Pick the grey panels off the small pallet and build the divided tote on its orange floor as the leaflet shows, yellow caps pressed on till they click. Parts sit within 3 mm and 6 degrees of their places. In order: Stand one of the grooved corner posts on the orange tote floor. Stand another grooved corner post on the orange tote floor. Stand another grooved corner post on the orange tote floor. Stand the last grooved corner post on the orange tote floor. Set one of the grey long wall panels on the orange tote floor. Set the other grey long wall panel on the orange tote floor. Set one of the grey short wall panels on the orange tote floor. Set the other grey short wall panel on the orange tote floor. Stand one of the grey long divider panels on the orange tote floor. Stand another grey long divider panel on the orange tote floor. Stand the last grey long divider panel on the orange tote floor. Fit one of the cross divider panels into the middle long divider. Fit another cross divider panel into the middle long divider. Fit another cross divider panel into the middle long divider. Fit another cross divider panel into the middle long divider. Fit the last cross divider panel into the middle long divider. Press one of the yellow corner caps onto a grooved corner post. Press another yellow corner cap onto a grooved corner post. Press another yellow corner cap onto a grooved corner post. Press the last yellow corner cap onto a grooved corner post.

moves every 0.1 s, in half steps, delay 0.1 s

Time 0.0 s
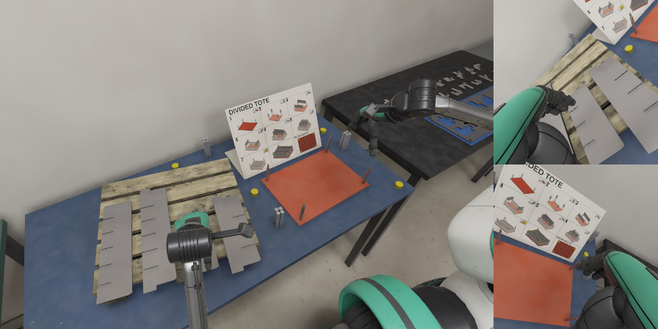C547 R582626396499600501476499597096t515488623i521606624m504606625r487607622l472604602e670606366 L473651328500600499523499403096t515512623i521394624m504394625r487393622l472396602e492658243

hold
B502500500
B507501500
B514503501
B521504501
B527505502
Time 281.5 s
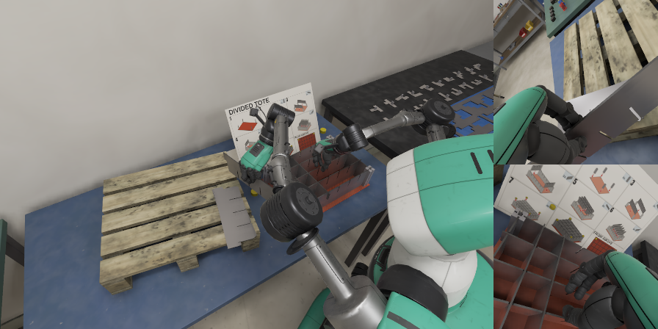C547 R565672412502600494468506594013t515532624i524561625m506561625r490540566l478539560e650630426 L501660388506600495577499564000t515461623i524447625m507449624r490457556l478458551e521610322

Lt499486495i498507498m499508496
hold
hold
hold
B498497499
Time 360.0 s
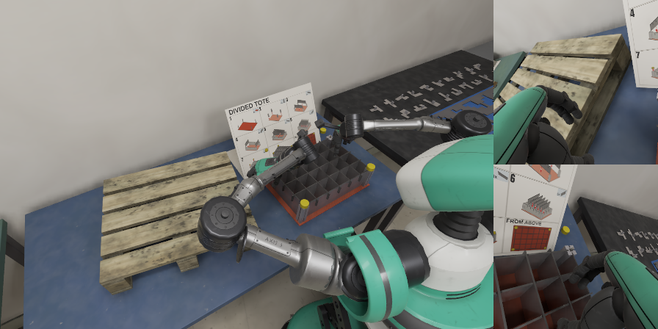C547 R581674438500600504527497596048t515515624i524578625m506579626r490540566l478539560e663627405 L509674396497600501597503475049t515485624i524422625m506421625r490460566l478461559e486621322

B532546501
B527539500
B522531500
B516522500
B508512500
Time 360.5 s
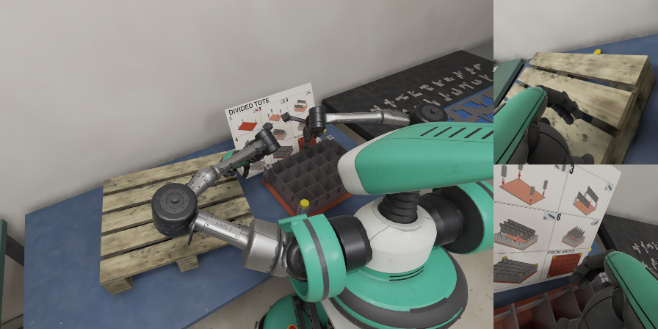C547 R557674447500600504527497596048t515515624i524578625m506579626r490540566l478539560e638627415 L485674404497600501597503475049t515485624i524421625m506421625r490460566l478461559e460621331

L505496498
hold
hold
hold
hold
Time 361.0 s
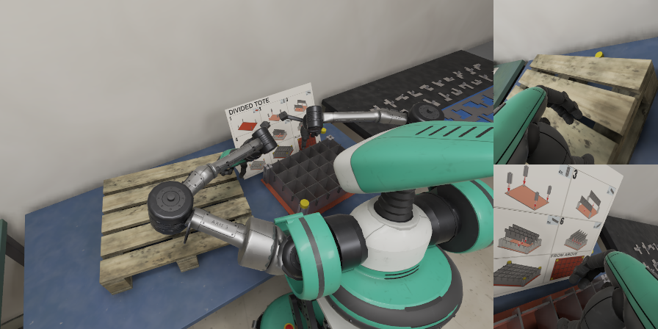C547 R556673447499600504527497596048t515515624i524578625m506579626r490540566l478539560e634627416 L484673405497600501597503475049t515485624i524421625m506421625r490460566l478461559e457621333

hold
R501498498
hold
hold
hold
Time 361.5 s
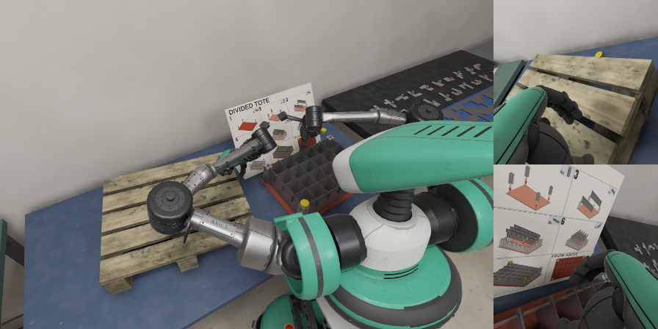C547 R555674447499600504527497596048t515515624i524578625m506579626r490540566l478539560e634627416 L484674405497600501597503475049t515485624i524421625m506421625r490460566l478461559e457621333

R532498529500492500500 L464498524500508500500
R565498561500484500500 L430498548500516500500
R584498579500480500500 L412498561500520500500
R584500576500480500500 L410498560500522500500
R582498575500480500500 L408498559500522500500e497504489
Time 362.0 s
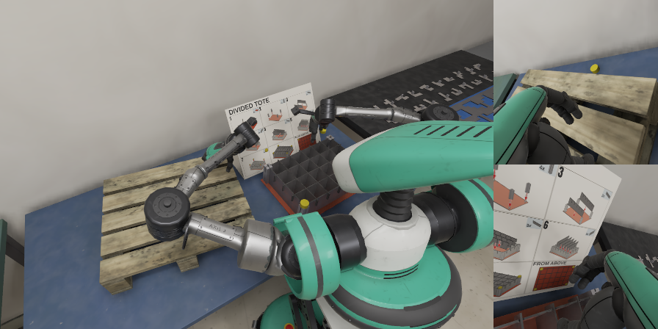C547 R568673459500600503516497599048t515515624i524578625m506579626r490540566l478539560e646628415 L470674414497600500594503465049t515485624i524421625m506421625r490460566l478461559e456624330

R577498575500480500500 L408498559502520501500
R575498578500480500500 L410496560502520501500
R571498578502480501500 L410496560502520501500
R566498580502482501500 L409496562503522499500
R559498583502482501500 L409496562503522499500
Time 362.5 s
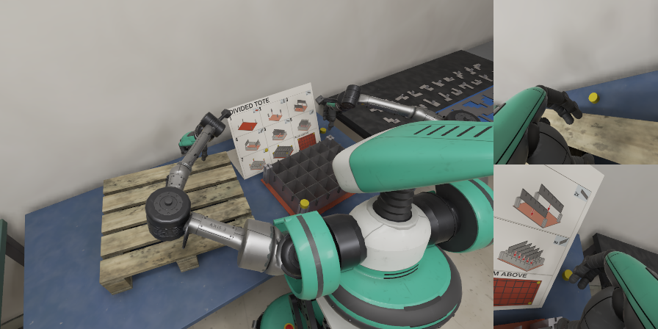C547 R587673479499600503498497600048t515515624i524578625m506579626r490540566l478539560e662631410 L447673429498600500586502448049t515485624i524421625m506421625r490460566l478461559e456625331

R548496586500480500500 L410500560502520501500
R535498590501480498500 L413502557503520502500e512500543
R512506589503482499500 L422510550503518502500e512500543
R496516582502484501500 L433522543502514501500
R487530564502488501500 L447538534502512501500
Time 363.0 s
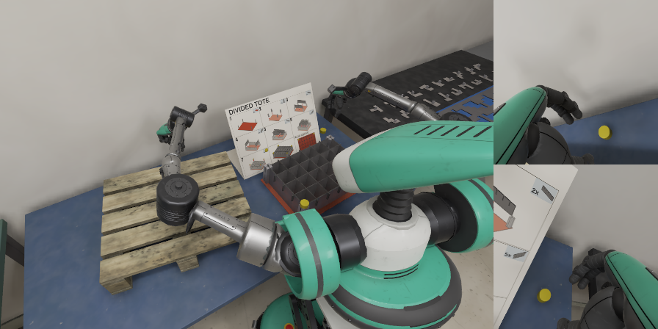C547 R596674502500600503481497598048t515515624i524578625m506579626r490540566l478539560e659633412 L425675443498600501575502434049t515485624i524421625m506421625r490460566l478461559e459625341

R488550546502492501500 L459550528502510501500
R492566527 L474562518
R494578515502498501500 L485572510502502501500
R497586505 L493580505
R497584501 L499580502
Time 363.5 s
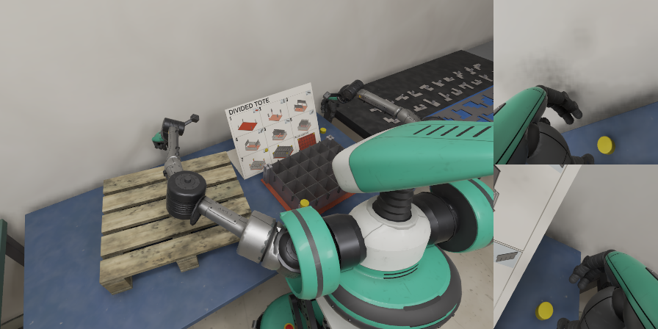C547 R594689511499600503476497597048t515515624i524578625m506579626r490540566l478539560e649640415 L417690448498600501571502430049t515485624i524421625m506421625r490460566l478461559e461632350

R498554499 L500552500
R498520499500500500500 L500520500
hold
R501498498
hold
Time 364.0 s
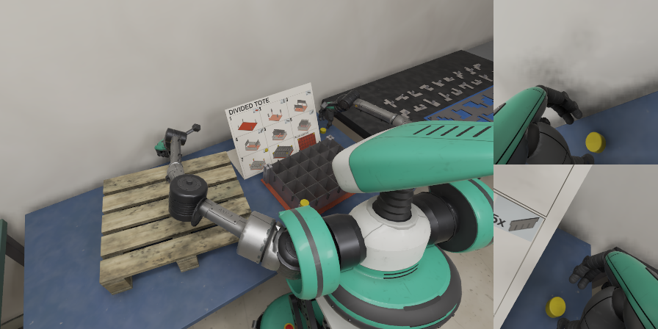C547 R594698511499600503476497597048t515515624i524578625m506579626r490540566l478539560e648644415 L416699448497600502571503430049t515485624i524421625m506421625r490460566l478461559e462636351

hold
hold
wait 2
R501526498 L500526500e504502505
R501552498t500503500i500497500m500497500 L500552500t500497500i500503500m500503500
R501560498t500506499m500497499 L500558500500502500500t500496500i500502500m500502500
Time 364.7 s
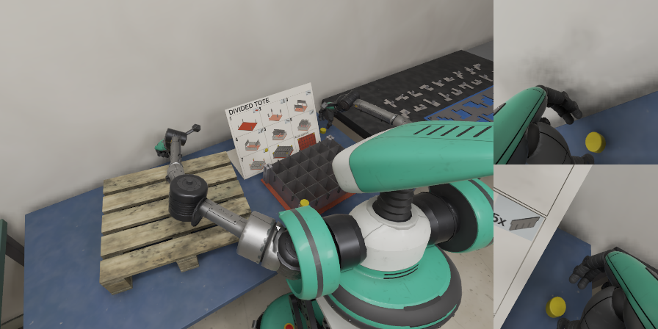C547 R594700511499600504476496597048t515515624i524578625m506579626r490540566l478539560e648645415 L416700448497600502571503430049t515485624i524421625m506421625r490460566l478461559e462636351

R500544500t500502500i500499500m500498500 L500544500t501489499i499505500m500505499r500499498l501499498
R500524500t500505500i499498500m500497500r500500499 L501522498t500498500i500502500m500502500r500499500l501500500
Rt500499500i499500500m501500500r499500500 L501508498t500502500i501500500r500500501l500500501
Li500499500m500499500
Rt500501500i500498500m500497500 Lt500498500i500503500m500503500
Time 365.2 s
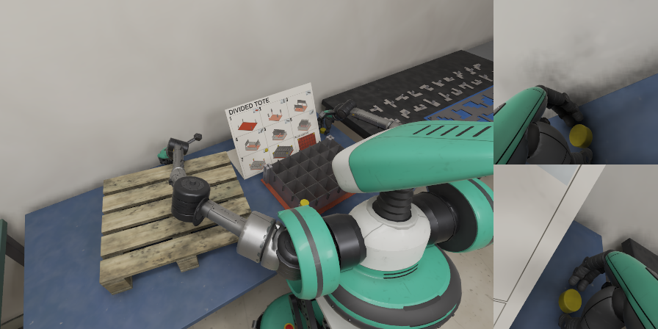C547 R594710511499600503476497597040t515520624i523575625m506575625r490540566l478539560e647649415 L416710448497600502571503430040t515480624i524425625m506425625r490460566l479461559e462640353

Rt500504500i501496500m500495500 Lt500496500i500505500m500505500
Ri501496500r501500500 Lt500495500i500505500m500505500
Rt500504500i500496500m500495500 Lt500496500i500506500m500505500
Ri500496500m500495500 Lt500496500i500506500m500505500
Rt500503500i500496500m500495500 Lt500497500i500506500m500505500
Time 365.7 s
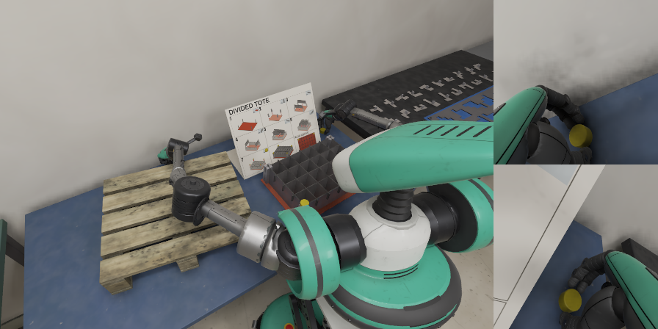C547 R594710511499600503476497597032t515523624i524571625m507570625r490540566l478539560e647649415 L416710448497600502571503429031t515476624i524431626m506431625r490460566l478461560e463640353

Rt500503500i500496500m500495500 Lt500496500i500506500m500505500
Rt500504500i500496500m500495500 Lt499500500i500501500m500501500
Rt499499500i500496500m499500500 Lt500492498i499504498m500503498r500500499l501500499
Rt499500500i499500500m500499499 Lt501483495i498507497m500506497r500500497l501500497
Rt500509498i499498499m500495498r500500499l501500499 Lt502478493i498510497m499509496
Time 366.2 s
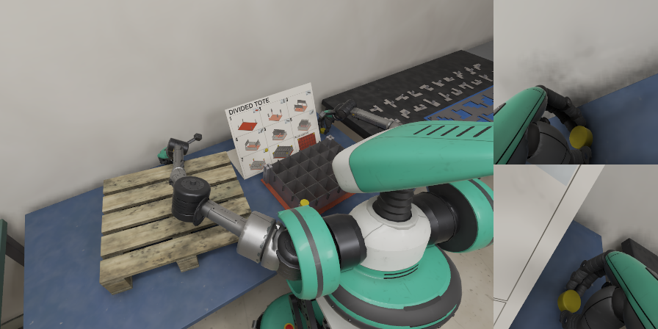C547 R594710511499600503476497597026t515524625i524565625m506565626r490540566l478539560e647649415 L416710448497600502571503429025t515475624i524436625m506435625r490460566l479461560e463640353

Rt502518496i499494498m500491497r500500497l501500497 Lr500500497l501500497
Rt502523493i499490497m499489496 Lt502480494i499511497m500510496r500500497
Rr500500497l501500497 Lr500500497l500500498
Rt502521494m499488496r500500497 Lr500500497l500500498
Rl500500498
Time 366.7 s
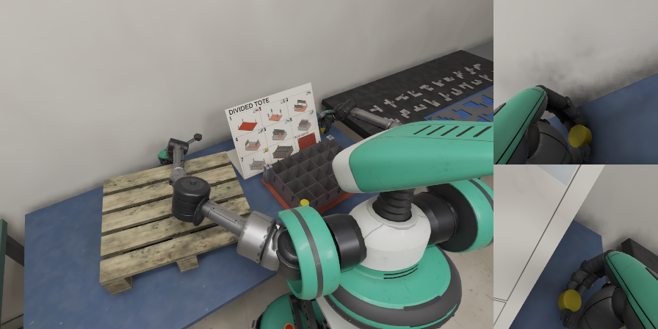C547 R594710511499600503476497597022t515527624i524565625m506564625r491540563l479539557e647649415 L416710448497600502571503429022t515473624i524437625m506435625r490460561l479461555e463640353

Rm500488495r499500497l500500498 Lr500499497l500499498
R501492498 L500490500
R501456498t501520494r500501497l500501498 L500454500
R500414500 L500412500r499499498l500499498
R498390499 L501390498
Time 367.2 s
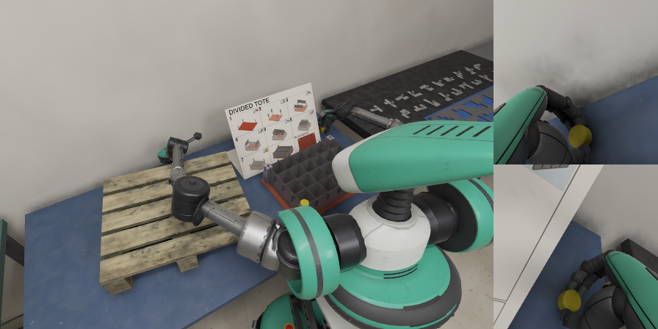C547 R594707511499600503476497597022t516527624i524565625m506564625r490540559l479540553e648648415 L416707448497600502571503430022t515473624i524437625m507435625r490459558l479460553e462639352

R499390497r499501498l500501498 L502390497e499456486
R501398494500502500500 L508396498500498500500t503480494r500498499l500499500
R499408486500504500500 L517406498
R496428466500512500500r500502499l500501500 L539430492500494500500
R493448446500520500500 L562452487500490500500
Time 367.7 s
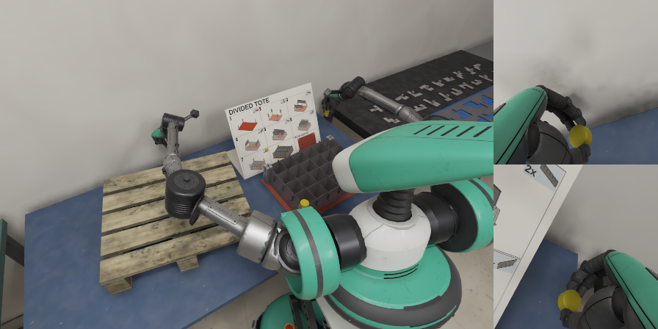C547 R594681510499600504477496597022t516527624i524565625m506564625r490541556l478541551e650637415 L418680448497600502572503430022t515473624i524437625m507435625r490457556l478458551e461629348

R493472425500528500500e543474485 L584474480498486499500
R492490411498534499500e538476485 L600490480498486499500e496478479
R492498404498538499500 L608498478498484499500e500480484
R490502403498538499500 L610500479500484500500e502486497
R490506407498534499500t500521493 L610502479498484499500e507486508
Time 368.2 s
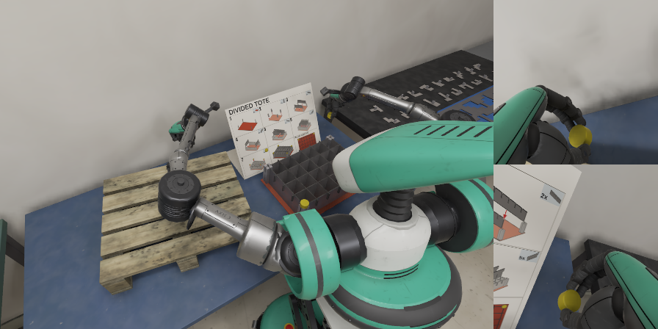C547 R592673491500600504502496600022t516527624i524565625m506564625r490543556l478542551e660631411 L440674444498600502579503439022t516473624i524437625m507435625r490457556l478458551e460623343

R491512417498530499500 L610502479499484497500e511480513
R493526439498524499500 L610500479499484497500
R497538460497516501500 L611502477498484499500
R497528480497508501500 L612500480498484499500
R499512493 L612502480498482499500
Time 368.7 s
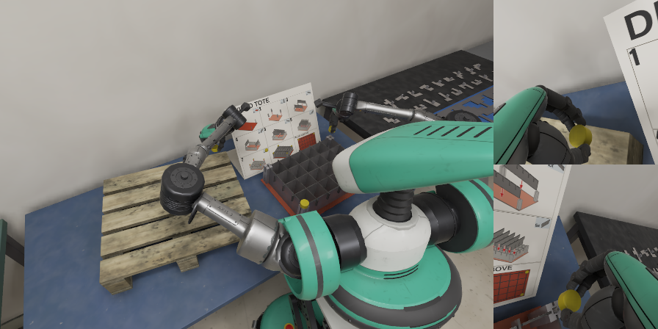C547 R590678472500600504526496597022t516527624i524565625m506564625r490543556l478542551e662631410 L468673439498600502587503451022t516473624i524437625m507435625r490457556l478458551e462619345

R498502499498500499500 L610502479498482499500e536476547
L611502477498484499500
L611500477498484499500
L610504479498484499500
L604508482498484499500e554486555
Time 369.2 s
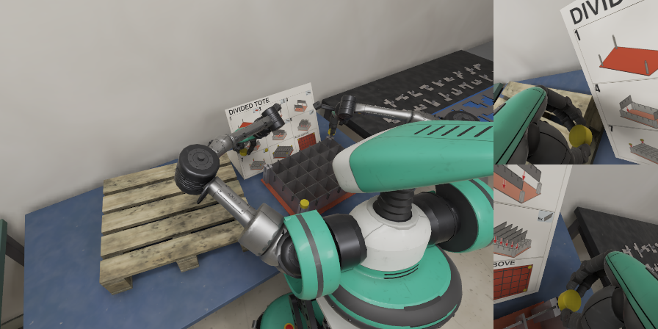C547 R590679472500600503527497596022t516527624i524565625m506564625r490543556l478542551e662631410 L496673433497600502593503464022t516473624i524437625m507435625r490457556l478458551e471614357

L592512482498486499500
Rt500520494 L567526487498490499500
L543538489498494499500
L519530495
hold
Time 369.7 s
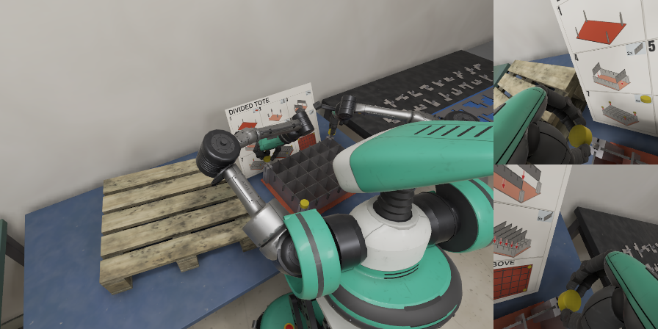C547 R590679472500600503527497596022t515527624i524564625m506564625r490543556l478542551e662631411 L516678430497600501597503475022t516473624i524437625m507435625r490457556l478458551e482614368

hold
hold
hold
L502510501
L502518501
L502522501
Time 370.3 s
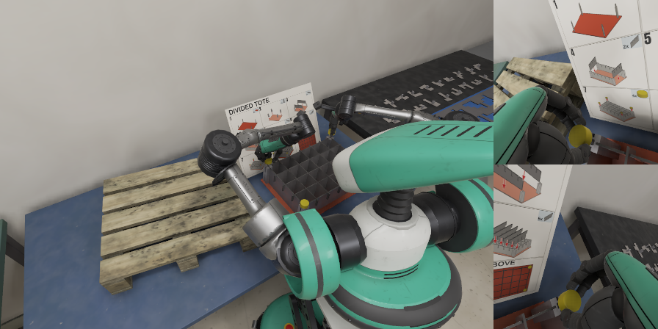C547 R590679472500600503527497596022t515527624i524564625m506564625r490543556l478542551e662631410 L517680430497600500597503475022t516473624i524437625m507435625r490457556l478458551e482615369

L500518500
L501516498
L499516497
L500514500
L500512500
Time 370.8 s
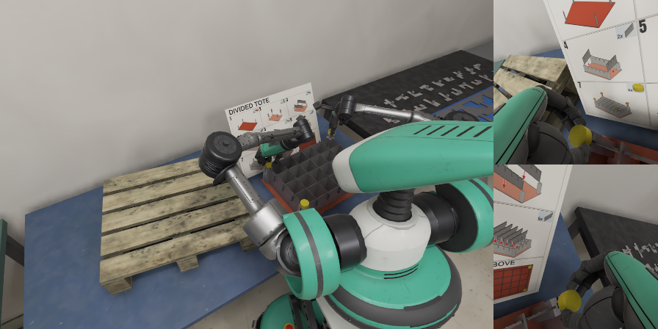C547 R590679472500600503527497596022t515527624i524564625m506564625r490543556l478542551e662631411 L517685430497600500597503475022t516473624i524437625m507435625r490457556l478458551e482617370

L500514500
L500518500
hold
Lm499509497
hold
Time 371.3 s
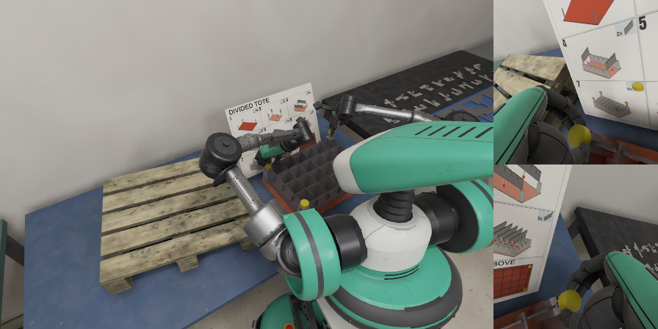C547 R590679471500600503527497596022t515527624i524564625m506564625r490543556l478542551e662631410 L517686430497600501597504475021t515473624i524437625m506436624r490457556l478458551e482618370

hold
L500502500
L500494500e504490497
L500494500
L501494498
hold
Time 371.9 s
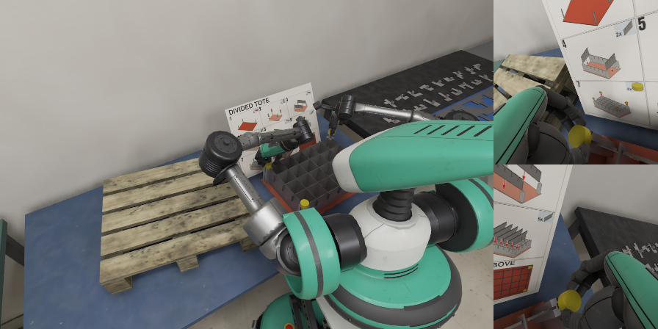C547 R590679472500600503527497596022t515527624i524564625m506564625r490543556l478542551e662631410 L517686430497600500597503475021t515473624i524437625m506436625r490457556l478458551e482617370

hold
R502508501501500498500
R502518501
R502522501501500498500
R501518498
R501516498
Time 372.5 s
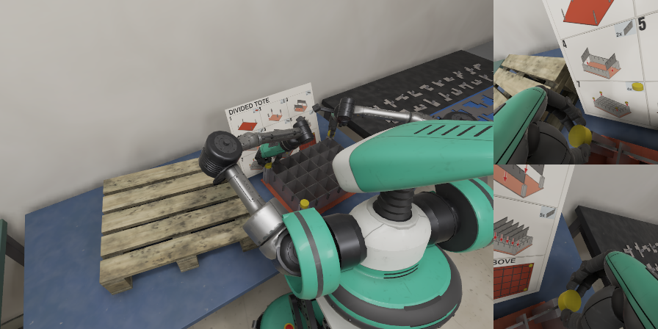C547 R590682472501600504527496596022t515527624i524564625m506564625r490543556l478542551e661632411 L517686430497600500597503475021t516473624i524437625m506435625r490457556l478458551e482617370

R501516498
R501514498
R501512498
R501514498 Li497511496m500509497
R501518498
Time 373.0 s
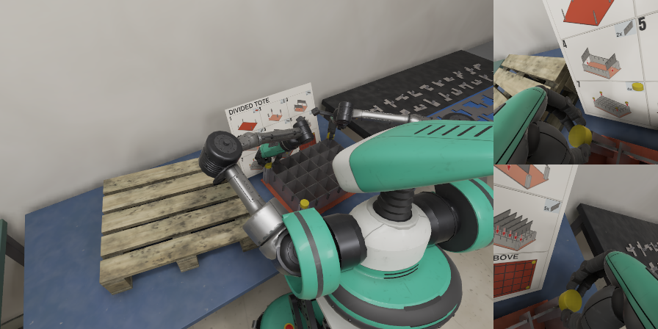C547 R590686472501600504527496596022t515527624i524564625m506563625r490543556l478542551e661633411 L517686430497600500597503475022t516473624i524437625m506435625r490457556l478458551e482617370

L500496500
hold
hold
R503502499
R503494499
